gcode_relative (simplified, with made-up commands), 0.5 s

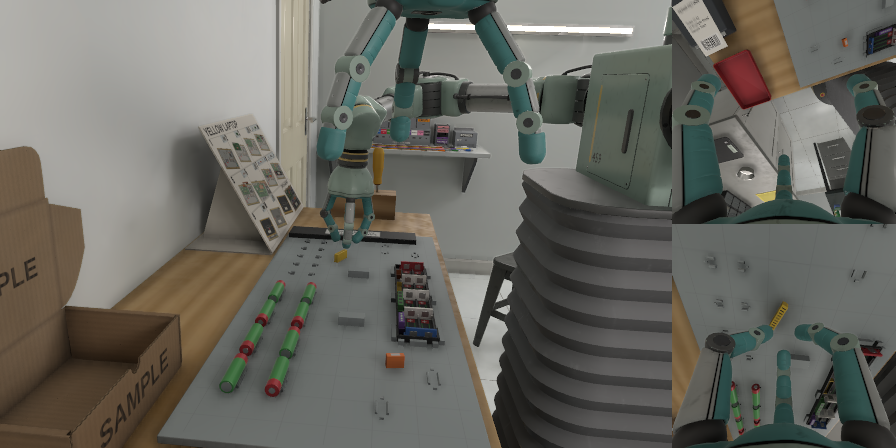R 519 -167 65, 4 -2 -100, -91 40 -4, 30, tips 0 -23 147, 20 11 147, -20 11 147. L 424 424 335, 0 0 -100, 17 -99 0, 142, tips 0 82 147, 71 -41 147, -71 -41 147. Base. Camera 450 828 376, 9 -96 -27, -99 -10 3

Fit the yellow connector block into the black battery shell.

T1 G91 G1 X3.2 Y-7.0 Z-1.3 A0.0 B-0.1 C-0.6 S29.6
